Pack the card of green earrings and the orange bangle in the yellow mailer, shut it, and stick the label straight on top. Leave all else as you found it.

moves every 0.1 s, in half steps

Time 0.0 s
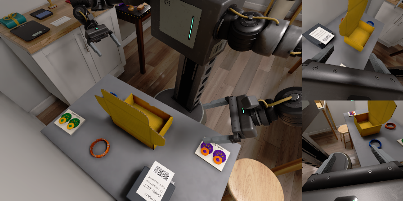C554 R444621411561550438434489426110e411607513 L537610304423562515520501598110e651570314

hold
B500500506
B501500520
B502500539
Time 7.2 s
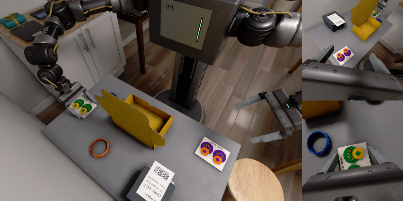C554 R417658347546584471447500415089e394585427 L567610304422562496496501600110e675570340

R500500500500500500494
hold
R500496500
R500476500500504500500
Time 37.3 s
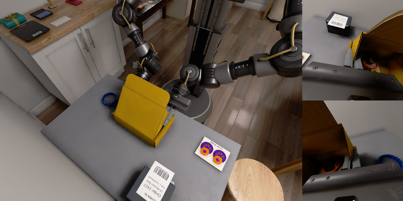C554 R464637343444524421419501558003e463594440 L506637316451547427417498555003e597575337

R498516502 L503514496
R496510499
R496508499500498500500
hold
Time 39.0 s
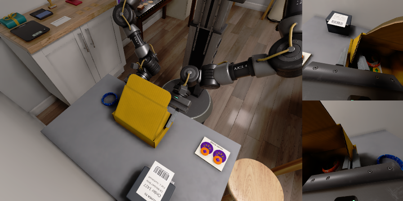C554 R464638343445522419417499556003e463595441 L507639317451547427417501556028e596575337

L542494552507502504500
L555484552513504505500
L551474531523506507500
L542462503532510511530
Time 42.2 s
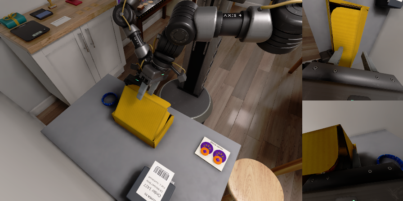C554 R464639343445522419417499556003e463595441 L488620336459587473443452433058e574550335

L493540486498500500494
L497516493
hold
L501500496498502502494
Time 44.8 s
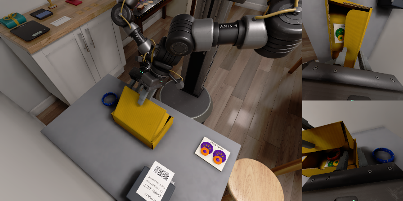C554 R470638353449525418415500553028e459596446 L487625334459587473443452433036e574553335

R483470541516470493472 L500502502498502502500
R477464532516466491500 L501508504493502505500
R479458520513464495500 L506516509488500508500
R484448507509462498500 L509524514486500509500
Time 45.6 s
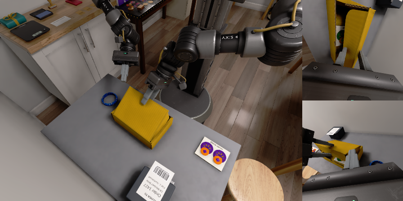C554 R466619356494537407400498506000e426566461 L490631338450577461448437442036e580561336

R506448434505460505500e482416459 L510530510495500503500
R511462427511462506500e496420442 L510524512509500496500
R522492435517464508500e509438438 L508516512519500488500
R531532459521468506500e520466441 L506510509528500481500
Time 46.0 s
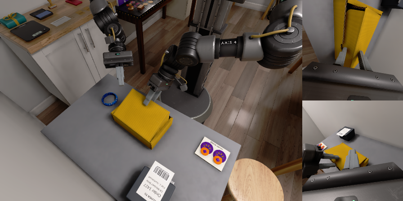C554 R468611343516543411402494479000e424552451 L492636341452580463447440440036e581563336

R537564489525470505500 L505504507526500483500
R536576514528472504500 L501502504515500489500
R532570521528476504500
R530562521524480503500
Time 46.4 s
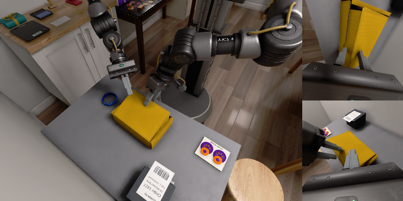C554 R474623343530557423408497462000e429550442 L492637341459587473443452434035e577562337

R520540512518488502500
R511520506
hold
hold
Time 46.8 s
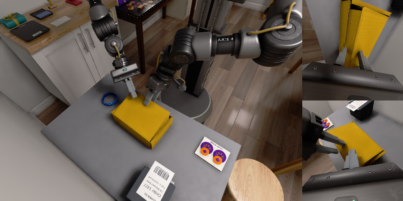C554 R478630345535565432411500455000e431550439 L492637342459587473442452434035e577562337

hold
R501516504500506500500 L513482507
R503534507500512500500 L526464512500500502500
R504546511 L544446493495504513500
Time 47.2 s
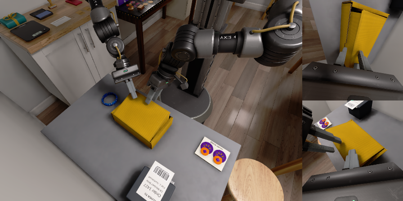C554 R478633345533565431410500457000e431553440 L494635342459587473442452434035e579560336

R504546509 L556442465489508524500
R505542505 L553442429485508532500
R505536503 L538448408483508533500e634490475
L520456392481506533500e617496488
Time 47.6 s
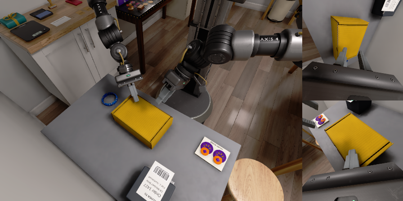C554 R479641346531564430409500460000e433559440 L503623334444577469449438440035e603558329

L509470387479504532500e590508500
R495496503 L504492382477500532500e567526510
R492480498 L506516383474496529500e543540517
R477460481 L515544389470494526500e521558525
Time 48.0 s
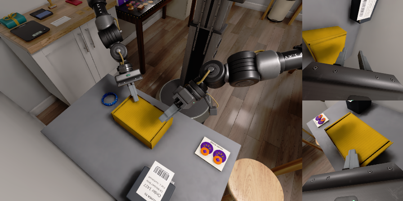C554 R478640347531564430409500460000e433558440 L505620308428555459465419452035e617562329

R461450470 L520562404468492524500e502570531
R445452460 L525574417465490521500e484582539
R439460459 L523574429465490519500e468584546
R447470462 L518562442470490516500e460574545
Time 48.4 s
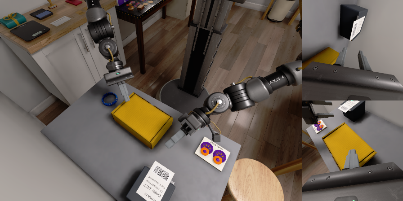C554 R470632341531565430409500460000e432551438 L509631292424537446479408467035e616576336

R463480472 L511542455477492512500
R480490486 L503520474487496505500
hold
L500500500
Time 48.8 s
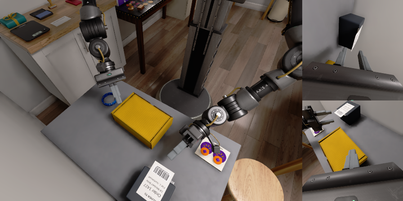C554 R463628336531565430409500460000e432549437 L510639285424524440486403479035e611583341

hold
hold
L493502486
L485502472498498502485
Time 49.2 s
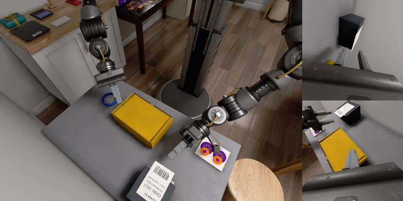C554 R463628336531565430409500460000e432549437 L510639284424524439486403479035e610583341

L477500465
L477502465
L479500465
L484500470500500500480
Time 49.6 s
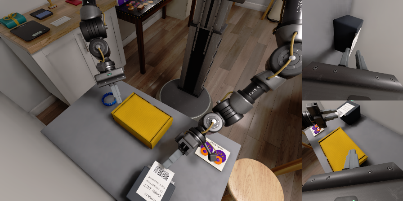C554 R463628336531565430409500460000e432549437 L505639277424523439487403480020e601584343

L488498481
hold
L497498495
hold
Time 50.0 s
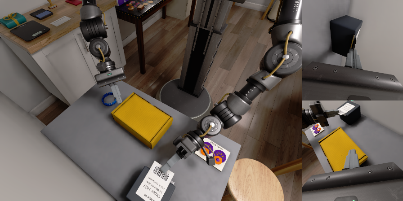C554 R463628336531565430409500460000e432549437 L504639274424522439487403480000e598585344

hold
L502496502
L503480505
L504462511
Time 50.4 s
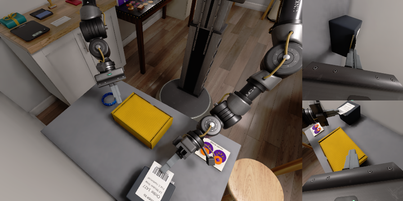C554 R463628336531565430409500460000e432549437 L504638274424523439487403480000e599584343

L502440531500502500500
L495432554e556458467
L479446581500504500500e537472479
L465466601500506500500e513492495
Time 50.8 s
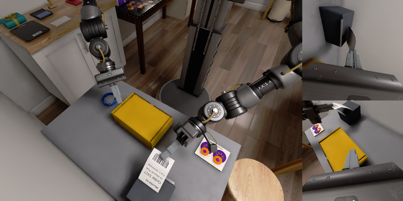C554 R464628336531565430409500460000e432549437 L503626284424523439487403480000e609577337

L454482613500506500500e497508505
L454490613500506500500e485516511
L454496615500506500500e476524517
L456498611500506502500e471526521
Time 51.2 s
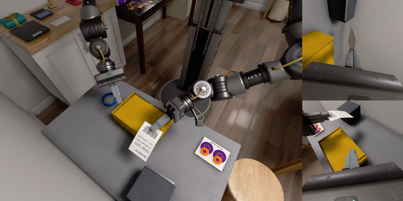C554 R463628336531565430409500460000e432549437 L494624307421523443485403481000e606580339

L456502611500506502500e464530525
L459508608500506500500e461532529
L468514587500504500500
L477514561500504500500
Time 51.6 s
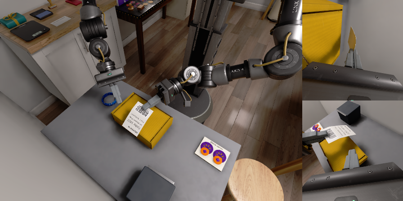C554 R463628336531565430409500460000e432549437 L488624326419523446485403481000e599586344

L489512532
hold
L500500500
hold
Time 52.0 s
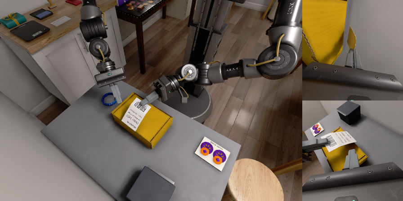C554 R463628336531565430409500460000e432549437 L486626332419523447485403481000e598588346

hold
L507508508
R503500496 L513520515
R515506485 L518530520
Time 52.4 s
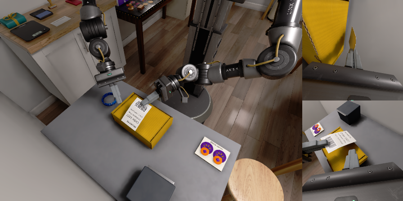C554 R463628336531565430409500460000e432549437 L487628334419523447485403481000e598589347

R533514468 L517532518
R554526446 L515534515
R565534432500502500500 L512536513
R561540435 L508532510
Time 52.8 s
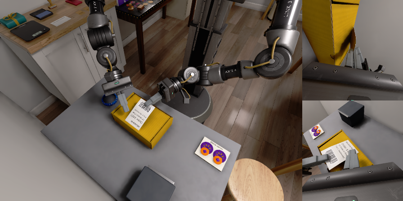C554 R472633326531565430408501460000e442554428 L490635337419523447485403481000e600593351

R547546451 L507524508
R526542475 L503512505e495502503
R510532492 L499504504500500500514
R498516500
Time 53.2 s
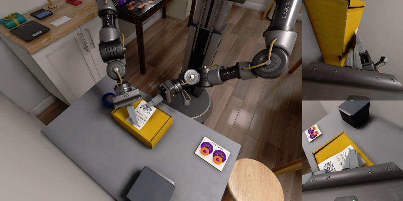C554 R479640319531564430408500460000e452562421 L491638338419523447485403481000e599594352

R497512504
hold
R500512502502500500500
hold
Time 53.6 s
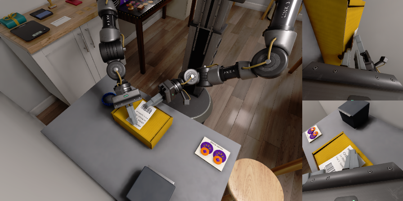C554 R479640319531564429408500460000e453562421 L491638338419523447485403481014e599594352

L500500500
L510500512
R497514504 L520498523
L535496530
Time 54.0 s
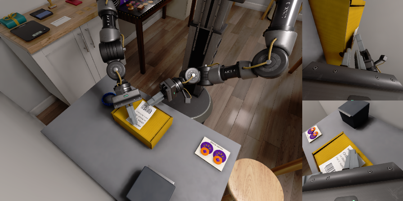C554 R479640319531563429408500460000e453562421 L493638340419523447485403481014e600595353

R501514506 L547490528500500500540
R510514519 L571480523500500500540
R522514533 L590468510500500502540e573486481
R531514547 L600458492500500502540e586472471
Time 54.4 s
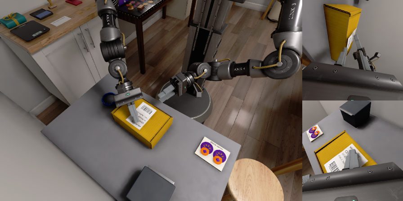C554 R481640322531563429408500460000e450562423 L506634345419523447485403481040e611595351

R536514552 L597450475500500500530e589460467
R536514554e476496519 L577456471e577460473
R538516555 L556468475e557466481
R535514550 L528484485
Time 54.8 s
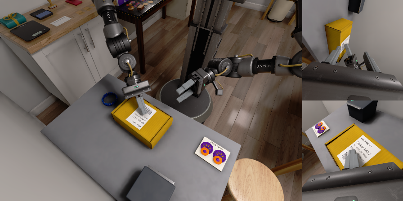C554 R488641330531563429408500460000e445561428 L522626341419523447485403481070e627587345

R526512540
R505512513 L498500500
R483510482
R465510460
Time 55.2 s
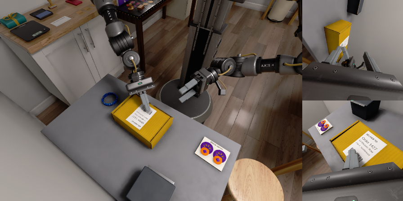C554 R491641335531563429408500460000e444561429 L524624340419523447485403481070e628586344

R459510451
R456510448
R455510450
R460510455
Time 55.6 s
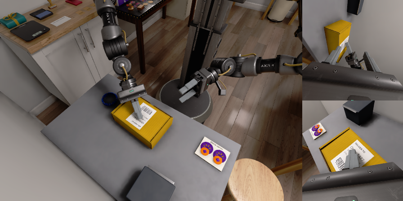C554 R483640324531563429408500460000e449561424 L524624340419523447485403481070e628586345

R467512462
R479512475
R489512492
hold
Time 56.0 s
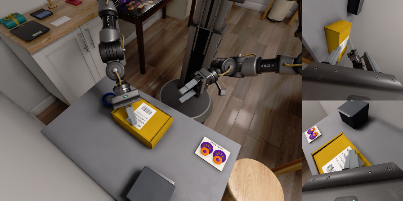C554 R478640318531563429408500460000e453562421 L524624340419523447485403481070e628586345

hold
hold
hold
L499502496
hold
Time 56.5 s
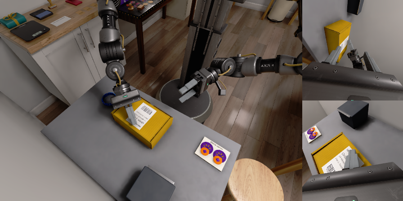C554 R478640318531563429408500460000e453562421 L524624340419523447485403481070e628586345

hold
L498502498
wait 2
R499496504
R496480509502500500540
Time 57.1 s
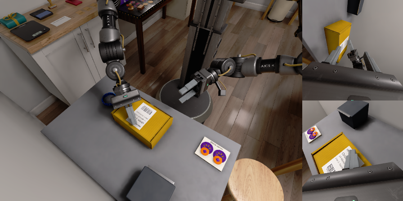C554 R478640319531564429408500460000e453562421 L524624339419523447485403481070e628586344

R484460529500500500540
R468450555500500500540
R459450577500500500540
R456456585500500500539
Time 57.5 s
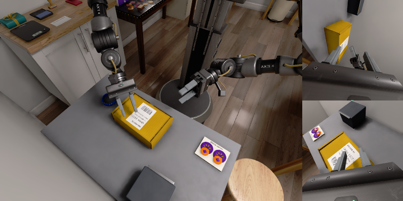C554 R473632328530564429408500461045e440554429 L524625339419523447485403481070e628586344

R458462585e426452570
R461466580e437456569
R468470565
R476478548
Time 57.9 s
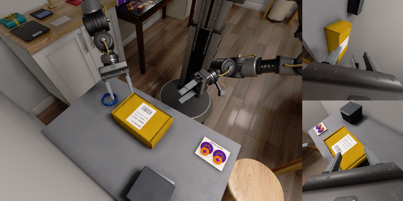C554 R466625344530564429408500461069e427546443 L524625339419523447485403481070e628586344

R486490526
hold
hold
R502500498
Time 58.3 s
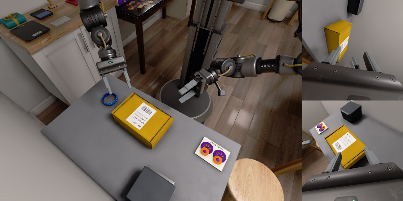C554 R464623347530564429408500461069e425544446 L524625339419523447485403481070e628586344

hold
hold
R500500502
hold
